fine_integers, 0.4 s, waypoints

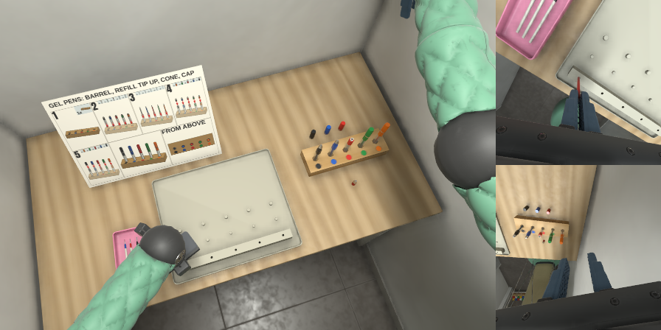R 993 -383 414, -30 -8 -95, 28 -96 0, 30. L 704 333 131, 0 0 -100, 28 -96 0, 4. Base. Camera 534 220 1068, 34 -14 -93, -38 -92 0
99335,-38253,41393,30325,4329,-4807,2957,70394,33315,13118,-31092,-4467,40,403,0,0,0

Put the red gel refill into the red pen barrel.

99314,-38259,41417,30326,4328,-4801,2957,70358,33267,18677,-31065,-4463,34,0,-3,4,-2
